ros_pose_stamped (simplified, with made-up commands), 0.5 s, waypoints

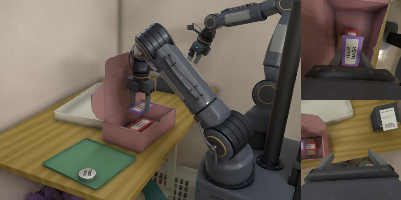R 450 -321 1081, 41 1 -91, 4 -100 0, 110. L 504 4 961, 0 0 -100, -100 -4 0, 57. Base. Camera -207 1039 1504, 50 -78 -38, -83 -55 4
right_pose: {position: {x: 0.4500, y: -0.3212, z: 1.0807}, orientation: {x: -0.978, y: -0.017, z: -0.209, w: 0.003}}
right_gripper: {position: 0.1100}
left_pose: {position: {x: 0.5036, y: 0.0043, z: 0.9613}, orientation: {x: -0.721, y: 0.693, z: -0.001, w: 0.001}}
left_gripper: {position: 0.0567}
base: {forward: 0.0000, left: 0.0000, turn_left: 0.000}

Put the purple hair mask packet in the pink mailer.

right_pose: {position: {x: 0.4501, y: -0.3214, z: 1.0806}, orientation: {x: -0.978, y: -0.018, z: -0.209, w: 0.002}}
left_pose: {position: {x: 0.5038, y: 0.0045, z: 0.9097}, orientation: {x: -0.715, y: 0.700, z: -0.001, w: 0.000}}
left_gripper: {position: 0.0542}
base: {forward: 0.0002, left: -0.0002, turn_left: 0.000}
